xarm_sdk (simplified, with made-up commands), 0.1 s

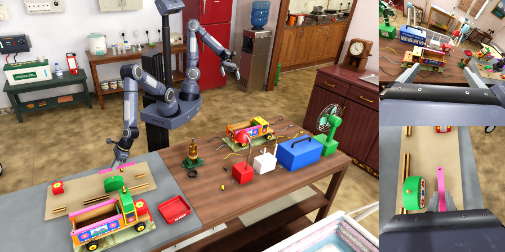R 58 -704 83, -32 -43 -85, -80 59 0, 15. L 368 192 358, 54 -74 -40, -68 -66 31, 110. Base. Camera 923 -1414 995, -41 74 -53, 88 48 0
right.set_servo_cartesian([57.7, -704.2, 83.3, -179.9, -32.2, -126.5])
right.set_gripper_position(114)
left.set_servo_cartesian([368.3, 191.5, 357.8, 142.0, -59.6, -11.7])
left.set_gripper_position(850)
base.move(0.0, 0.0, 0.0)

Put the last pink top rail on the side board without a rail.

right.set_servo_cartesian([57.7, -704.2, 86.1, -179.9, -32.2, -126.6])
right.set_gripper_position(0)
left.set_servo_cartesian([368.4, 191.4, 357.8, 141.9, -59.6, -11.6])
